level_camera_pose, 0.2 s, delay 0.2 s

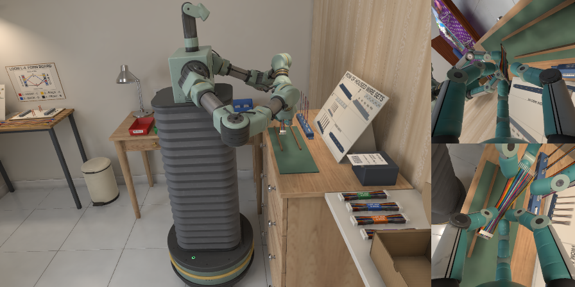R 264 518 1229, 12 71 70, 99 0 -17, 10, tips 0 -17 147, 9 7 146, -9 7 146. L 266 479 1286, -12 71 -69, 14 70 70, 26, tips 0 21 147, 18 -11 146, -18 -11 147. Base. Camera 1588, -4 45 89, 100 9 0
R566630557512571570599500483010t500500500i500500500m500500500 L566620571488571431514570570026t500500500i500500500m500500500 B500500500

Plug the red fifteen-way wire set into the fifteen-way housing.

R566630557512571570599500483000t500503499i498497499m501498499 L566621570488571431514570570026t500500499
